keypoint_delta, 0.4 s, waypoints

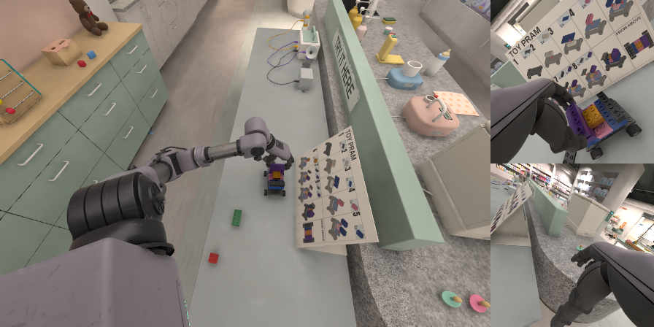R 345 579 -257, 1 96 26, 76 -18 63, 96, tips 15 -12 123, 26 105 124, 5 106 125, -16 106 122, -40 102 103. L 138 651 407, -1 100 0, -100 -1 5, 58, tips 15 -11 124, 24 -83 126, 5 -83 125, -12 -43 56, -28 -40 51. Base. Head 68 57. Camera 770, 0 84 54, 100 0 0

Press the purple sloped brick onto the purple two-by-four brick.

R500500500 L498505500515500499485500501t503467494i499517498m500517496r500500500l500501500 B500500500
